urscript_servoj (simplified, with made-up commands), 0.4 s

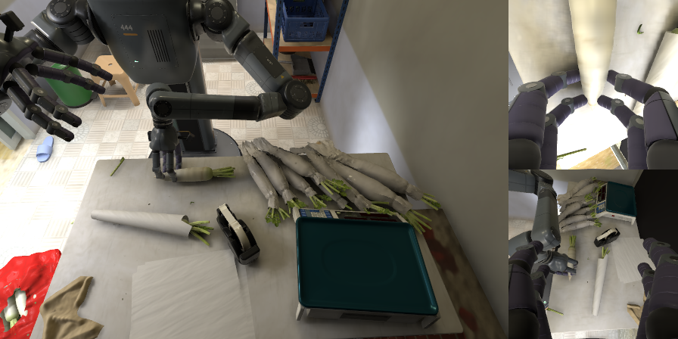R joints 63 43 -24 124 106 -90 72, 518 -22 1165, 10 75 -66, 99 2 17, 151, tips 22 -87 176, 22 87 176, -22 87 176, -22 -87 176. L joints 45 47 -60 135 -138 95 69, 443 42 779, 41 -6 -91, 91 -3 42, 34, tips 22 27 175, 22 -27 176, -22 -18 174, -22 17 173. Torso joints 506. Camera 953 306 1533, -57 4 -82, 4 100 2
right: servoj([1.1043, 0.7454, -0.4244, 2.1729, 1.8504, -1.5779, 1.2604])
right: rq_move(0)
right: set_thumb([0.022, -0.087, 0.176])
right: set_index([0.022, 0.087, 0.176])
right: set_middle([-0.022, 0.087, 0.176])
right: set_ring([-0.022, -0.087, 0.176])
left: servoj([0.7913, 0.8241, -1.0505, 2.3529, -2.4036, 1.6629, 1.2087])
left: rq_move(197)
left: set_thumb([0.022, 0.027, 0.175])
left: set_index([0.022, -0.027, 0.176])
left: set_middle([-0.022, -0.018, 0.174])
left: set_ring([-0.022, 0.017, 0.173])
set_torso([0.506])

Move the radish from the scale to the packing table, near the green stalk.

left: servoj([0.7944, 0.8228, -1.0458, 2.3540, -2.3976, 1.6683, 1.2079])
left: rq_move(195)
left: set_thumb([0.022, 0.029, 0.175])
left: set_index([0.022, -0.028, 0.176])
left: set_middle([-0.022, -0.019, 0.174])
left: set_ring([-0.022, 0.018, 0.173])
